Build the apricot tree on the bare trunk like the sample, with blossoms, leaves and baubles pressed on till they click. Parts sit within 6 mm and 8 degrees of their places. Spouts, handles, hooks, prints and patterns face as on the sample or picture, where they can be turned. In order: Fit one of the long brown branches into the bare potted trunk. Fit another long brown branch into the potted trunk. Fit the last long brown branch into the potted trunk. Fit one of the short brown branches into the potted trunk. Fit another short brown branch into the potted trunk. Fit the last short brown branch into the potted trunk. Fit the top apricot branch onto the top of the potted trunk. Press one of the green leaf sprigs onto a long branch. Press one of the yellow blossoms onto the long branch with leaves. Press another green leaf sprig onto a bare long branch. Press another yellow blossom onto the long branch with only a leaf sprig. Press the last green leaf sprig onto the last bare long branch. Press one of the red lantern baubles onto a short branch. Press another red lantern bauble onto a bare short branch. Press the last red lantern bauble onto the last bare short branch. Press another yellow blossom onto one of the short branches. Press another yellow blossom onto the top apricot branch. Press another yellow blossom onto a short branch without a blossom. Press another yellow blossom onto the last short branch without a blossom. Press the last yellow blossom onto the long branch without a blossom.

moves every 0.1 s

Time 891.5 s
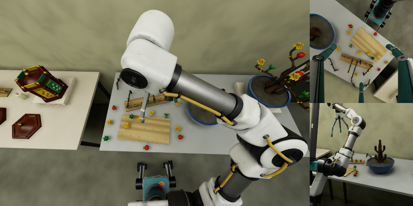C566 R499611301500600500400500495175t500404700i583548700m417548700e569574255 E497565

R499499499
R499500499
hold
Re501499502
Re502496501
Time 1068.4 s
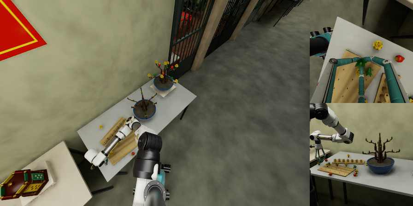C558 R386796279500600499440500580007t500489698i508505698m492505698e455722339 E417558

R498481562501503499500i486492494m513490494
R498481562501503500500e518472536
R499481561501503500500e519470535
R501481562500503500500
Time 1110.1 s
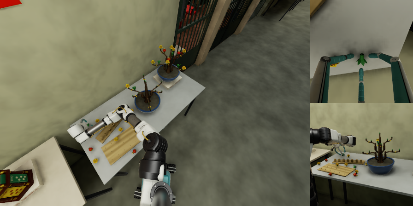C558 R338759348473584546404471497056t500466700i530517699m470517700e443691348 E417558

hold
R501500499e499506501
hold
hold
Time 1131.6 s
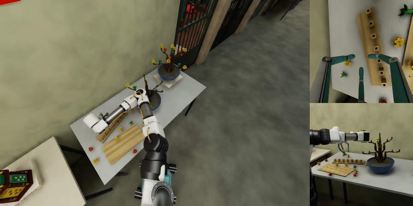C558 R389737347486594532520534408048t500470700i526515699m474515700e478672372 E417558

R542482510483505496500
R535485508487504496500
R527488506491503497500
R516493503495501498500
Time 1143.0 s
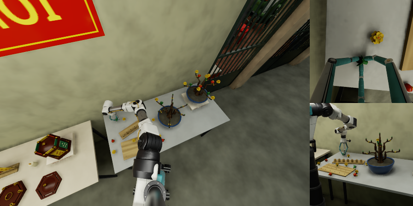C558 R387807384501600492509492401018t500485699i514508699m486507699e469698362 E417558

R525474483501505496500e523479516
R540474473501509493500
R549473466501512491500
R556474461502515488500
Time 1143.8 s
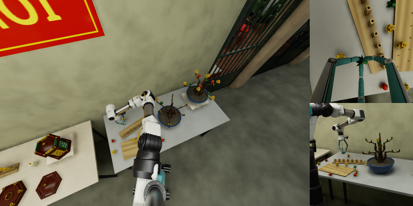C558 R418791363520598494479499402018t500485699i514508699m487507699e487681373 E417558

R560476463507521483500
R562476466508521482500
R562475470509521482500
R564474474510522482500
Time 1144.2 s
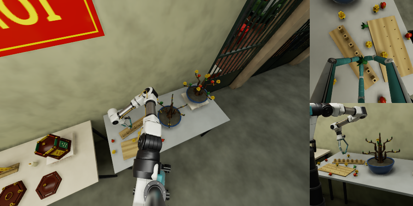C558 R436784353535594496459511409018t500485699i514508698m487507698e492674375 E417558

R565473478511522482500
R565472483513521482500
R565472487514521482500
R566471492515520482500
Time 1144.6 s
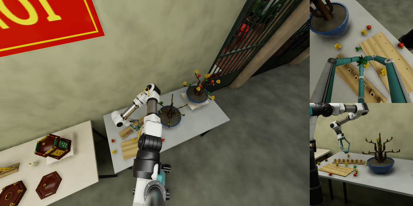C558 R462773346554584498441536427018t500485699i514507698m487508698e496665376 E417558

R567471496516520483500
R567470501517518483500i487494496
R566470505517517483500
R566470508517516484500
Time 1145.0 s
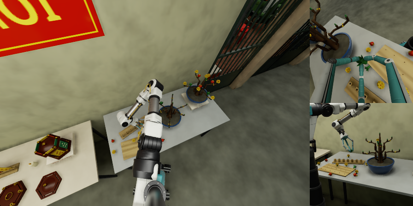C558 R485763346569572499437560450018t500485698i514508698m487508698e501653377 E417558

R566470511517515484500
R566470513517513485500e514460495
R566471513517512486500
R566472513517511487500
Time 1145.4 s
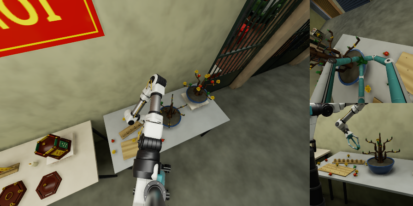C558 R508753351581559500443578474018t500485698i514508699m487508698e505640375 E417558

R566473514516510488500
R562477513514508489500
R554483512512506491500
R540494508509504493500
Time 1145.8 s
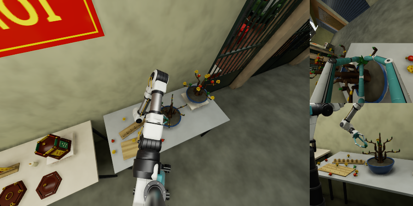C558 R529745356588548500452587494018t500485698i514508699m487507698e507628372 E417558

R526502505506502496500
R513505502503501498500
hold
hold
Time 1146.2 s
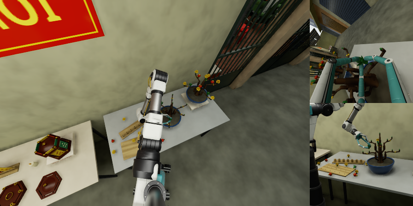C558 R536745357589545501455589499018t500485698i514508699m487507698e506628372 E417558

hold
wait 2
R499500498
hold
hold
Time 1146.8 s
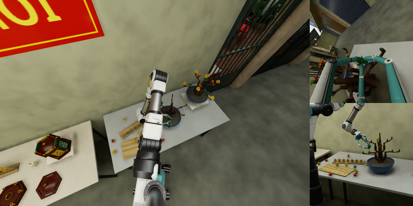C558 R536746357589545501455589499017t500485698i514508699m487508698e506629372 E417558

hold
R500502499501500497500
R500506499501500495500
R500508499502500494500
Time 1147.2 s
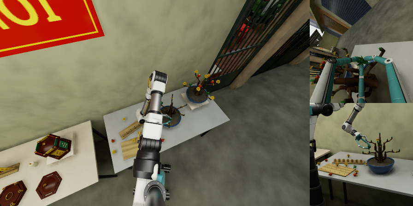C558 R536747357591542501458591500017t500485698i514508699m487508698e506631373 E417558

R500508499
R500506499501500497500i488492495m512493496
R500505499
R500505499
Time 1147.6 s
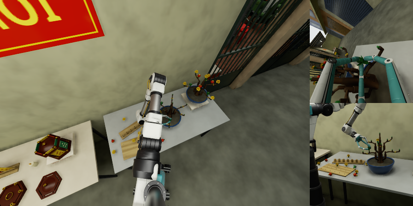C558 R536749357592539502461592501017t500485699i514508698m487507699e505637374 E417558

R500505499
R501505499
R501505498
hold
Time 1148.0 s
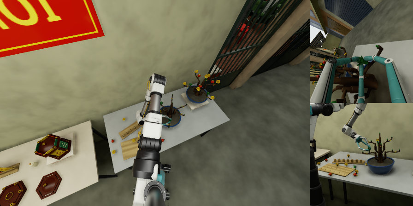C558 R536751357592539502461592501018t500485699i514508698m487507699e504639375 E417558

R500501499
R500500499
hold
hold
R500502498t500517494i479488491m521487490
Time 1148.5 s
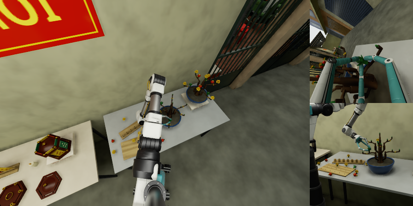C558 R536751357592539502461592501019t500485699i514508698m487508699e504640375 E417558

R500506498t500525490i469483485m531482484
R501509497i469482485m532481484
R501510498500500501500t500526489i469483485m531483484
R500508498i470485486m531484485
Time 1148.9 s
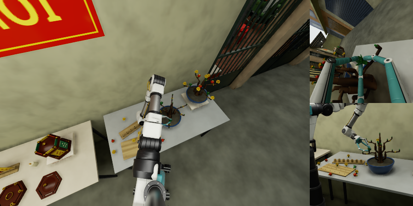C558 R536753357593538502462593501018t500482699i513505698m487504698e504642376 E417558

Ri471487487m531487486
hold
Ri472489488m531490487
hold
hold
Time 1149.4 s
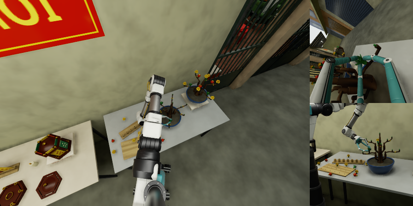C558 R537753358593538502462593501018t500481699i513504698m487503698e504642376 E417558

R500500500
R501494501
R501493502
R501493501t500529489i471486486m530486486
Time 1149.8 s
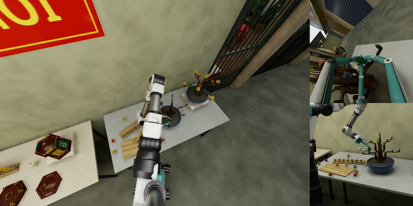C558 R537752358592539502461592501017t500484698i514506698m488507698e504640376 E417558

Rt500527490i469484485m530483485
hold
Rt500524490i467483484m530480484
R500499499
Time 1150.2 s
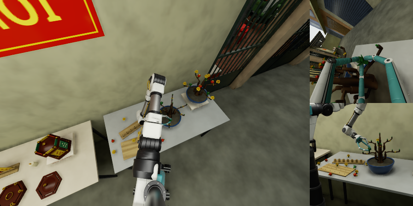C558 R537751358592539502461592501017t500486697i515507699m488508698e504639375 E417558

hold
hold
R500497499
R500496500
hold
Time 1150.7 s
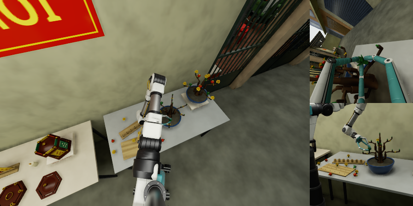C558 R536751358592539502461592501017t500486697i514507699m488508698e504638375 E417558

R500497499
hold
hold
hold
R501503498t500528489i462481481m534477481
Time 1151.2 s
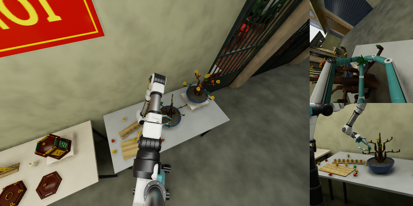C558 R536750358592539502461592501017t500486697i514507699m488508698e504638375 E417558

R501506498t500531487i459479478m538475478
R500509497i458479477m539475477
R500510497
R500512497
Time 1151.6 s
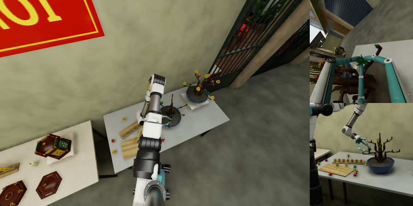C558 R537752358592539501461592501017t500485698i514507698m487506698e504641375 E417558

R500513498i459480478
Rt500534486i460482479m539479478
Rt500537485i461481478m540481478
R500508499
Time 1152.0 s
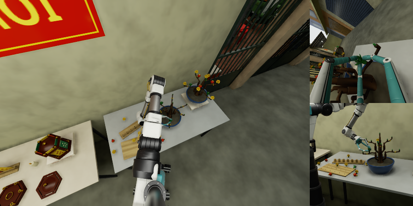C558 R537754358593537502463593501018t500480698i513502698m487502698e504643377 E417558

hold
hold
R499502499t500535487i465486482m536486482
R498497500t500533489i468488485m532487485
R498493500t500530490i471489486m530489486
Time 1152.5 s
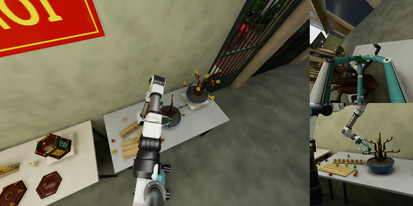C558 R537753358593538502462593501018t500480698i513502698m487502698e504643376 E417558

R499491500t500528491i472489487m528488487
R499490500t500524493i473487488m526487488
R500491500t500520493i475485488m525485487
R500493500t500518494m525483487
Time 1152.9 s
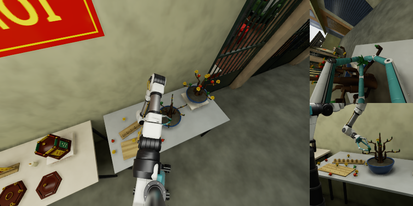C558 R536751358592539502461592501018t500486698i514508699m487508699e504639375 E417558

Rt500516495i476483488m525483487
Ri476484488
Rm524482488
Rt500515495
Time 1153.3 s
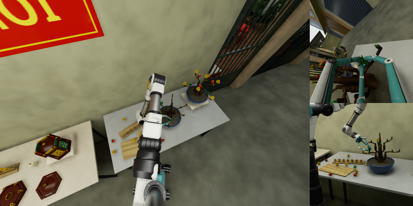C559 R536751357592539501461592501018t500487698i514509699m487509699e504638374 E417558

Ri475483488
R500499497
R499502496
R499503496t500514496i475484488
Ri474483487m525482487
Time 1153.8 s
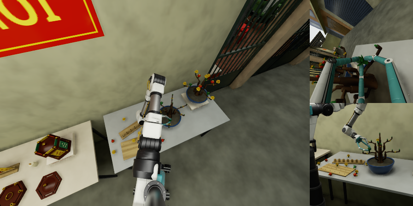C559 R536751357592539502461592501018t500486698i514508699m486508699e504639374 E417558

R500500498t500508498i487492495m513491495
Rt500501499i500501500m500501500
Rt500500499i501501500m500502500
Rt500500499i502501500m499502500
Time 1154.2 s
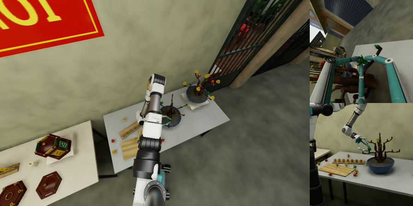C558 R536751357592539502461592501021t500484698i515509699m485509700e504640375 E417558

R500499499t500499500i502501500m499501500
Rt500498500i502501500m498501500
Rt500490501i507504500m492505500
Rt500486501i508505500m491505500
Rt500490501
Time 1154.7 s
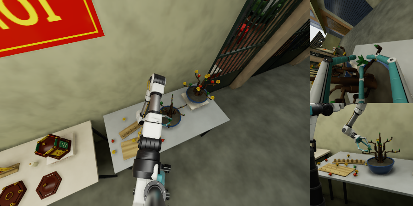C558 R536751357592539502461592501038t500474699i522513699m478513700e504639375 E417558

hold
hold
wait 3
R494496498
R486494498t500499501i501500501m499500500
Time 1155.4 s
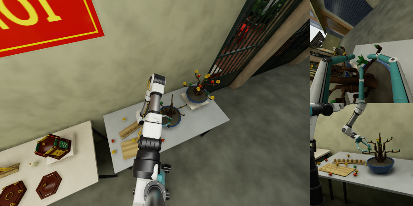C558 R535751357592539501461592501046t500470699i525515699m475515700e504639375 E417558

R475494498501500501500
R465497498501500502500i501500500
R454505498502501507500
R446513497503501511500
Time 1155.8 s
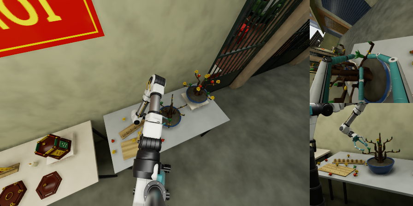C558 R522751357590543502457590503047t500469700i526515699m474515700e504642375 E417558

R441519497505502516500
R439522496505503518500
R440523497506503521500
R441524497506504522500
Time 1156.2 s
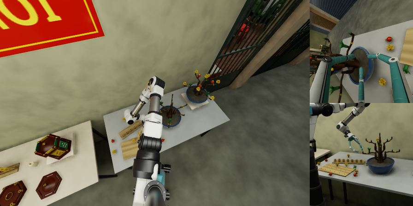C558 R501760356579561502439579509048t500469700i526515699m474515700e503648376 E417558

R443524497506504523500
R443524497505504523500
R443524496505505523500
R443525496504505523500
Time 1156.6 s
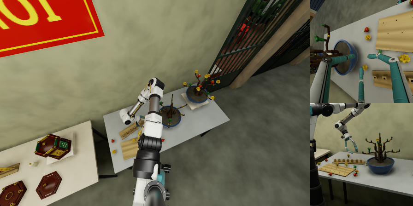C558 R483769356564577503423562516048t500469700i526515699m474515700e502651376 E417558

R443525497504505522500
R444526497504505521500
R448524497503504518500
R455521497502503514500
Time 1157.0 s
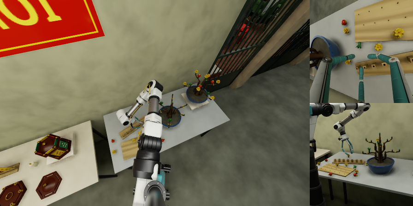C558 R461780355542591504411540524048t500469700i526515699m474515700e500657376 E417558

R464516498501502510500
R474512498501502507500
R485507498
hold
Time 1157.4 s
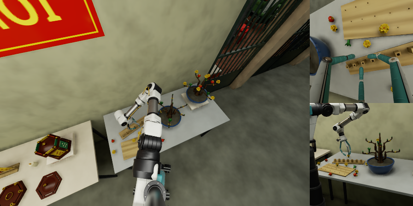C558 R452784355535594504409533526048t500469700i526515699m474515700e498663376 E417558

hold
hold
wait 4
R502498499
hold
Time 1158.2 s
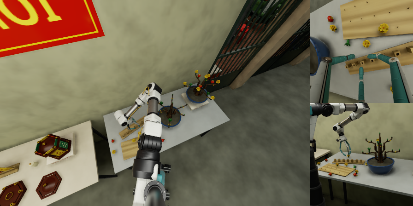C558 R452784355535594504409533526048t500469700i526515699m474515700e498664376 E417558

hold
hold
B500500499
B500503493
B501508480
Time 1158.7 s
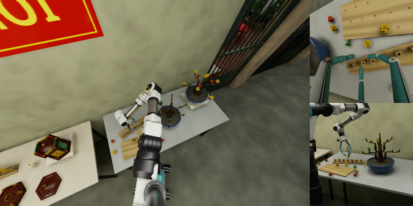C559 R452784355535594504409533526048t500469700i526515699m474515700e498663376 E417558

B503514465
B504519452
B505524441
B506527432
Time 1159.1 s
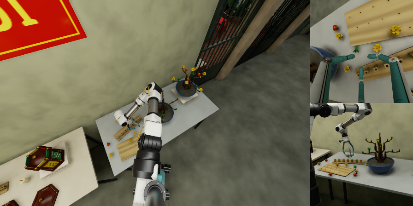C559 R452784353535594504409533526048t500469700i526515699m474515700e495663376 E417558

B507529426
B507529424
B507529424
B507527428
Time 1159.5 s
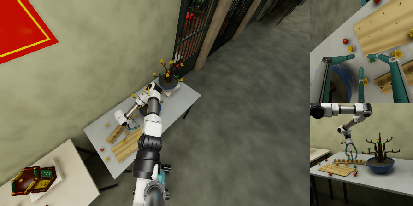C558 R451784354535594504409533526048t500469700i526515699m474515700e494663378 E417558

B506525434
B505521444
B503517455
B502512469
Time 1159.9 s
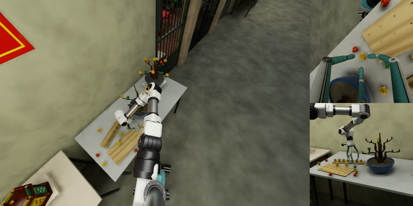C558 R452784356535594504409533526048t500469700i526515699m474515700e496663378 E417558

B501507484
hold
hold
hold
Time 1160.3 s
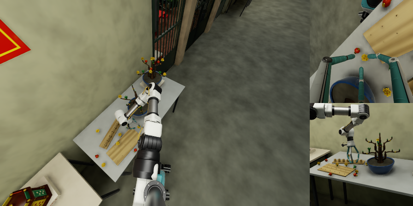C558 R452784356535594504409533526048t500469700i526515699m474515700e498663377 E417558

hold
hold
hold
R501499498
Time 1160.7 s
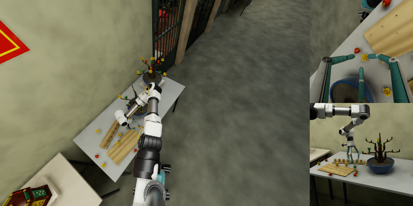C558 R452784355535594504409533526048t500469700i526515699m474515700e498663376 E417558

R501500499
hold
hold
hold
R496500503
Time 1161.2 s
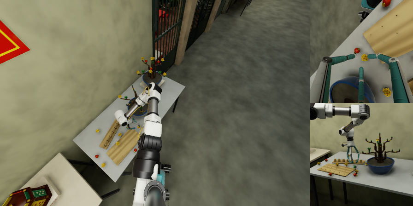C558 R452785355535594504409533526048t500469700i526515699m474515700e498664376 E417558

R491500508500500501500
R483501517500501503500
R476502525501502505500
R468503534501502507500
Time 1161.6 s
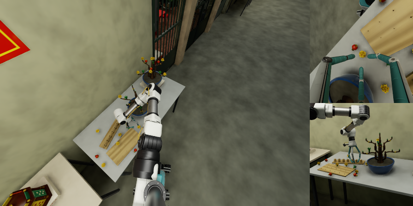C558 R448785359533594503409531527048t500469700i526515699m474515700e497665376 E417558

R462504540502503509500
R458505544501503511500
R457505545502503512500
R456506546502503512500
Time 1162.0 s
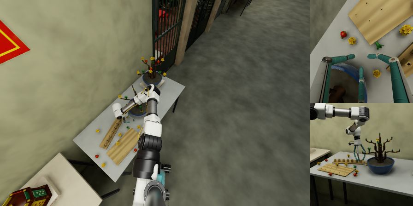C558 R432788374522597503407520531048t500469700i526515699m474515700e495668376 E417558

R458508545502503511500
R462511540501503510500
R468513534501502508500
R479516522501502506500
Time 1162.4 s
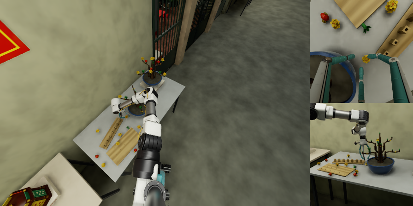C558 R418792389511599504406509534048t500469700i526515699m474515700e491676374 E417558

R488516513501501504500
R495512505
hold
hold
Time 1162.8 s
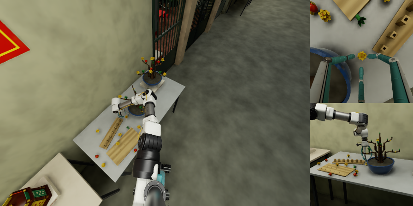C559 R415797392508600504406506535048t500469700i526515699m474515700e489680373 E417558

hold
hold
R501504498
R501511497
